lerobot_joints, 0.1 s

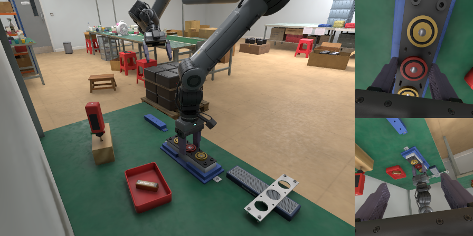R joints 24 27 -51 125 -71 -39 64, 304 54 312, 11 64 -76, -98 18 0, 94. L joints 51 58 -102 84 -42 -15 31, 356 412 56, 0 0 -100, 98 17 0, 57. Torso joints 642. Base. Camera 685 951 515, -41 -78 -47, -88 47 -2
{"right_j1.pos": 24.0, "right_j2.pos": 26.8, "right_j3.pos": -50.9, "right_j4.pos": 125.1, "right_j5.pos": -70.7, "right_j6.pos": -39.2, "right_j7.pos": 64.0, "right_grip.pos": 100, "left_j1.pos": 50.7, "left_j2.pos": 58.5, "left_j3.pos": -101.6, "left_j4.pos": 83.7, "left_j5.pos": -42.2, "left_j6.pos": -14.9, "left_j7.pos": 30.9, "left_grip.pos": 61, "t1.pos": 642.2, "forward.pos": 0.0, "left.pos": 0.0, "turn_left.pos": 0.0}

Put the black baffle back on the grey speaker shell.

{"right_j1.pos": 24.0, "right_j2.pos": 26.8, "right_j3.pos": -50.9, "right_j4.pos": 125.1, "right_j5.pos": -70.7, "right_j6.pos": -39.2, "right_j7.pos": 64.1, "right_grip.pos": 100, "left_j1.pos": 50.8, "left_j2.pos": 58.3, "left_j3.pos": -101.7, "left_j4.pos": 83.7, "left_j5.pos": -42.4, "left_j6.pos": -15.3, "left_j7.pos": 31.1, "left_grip.pos": 74, "t1.pos": 642.1, "forward.pos": 0.0, "left.pos": 0.1, "turn_left.pos": 0.0}
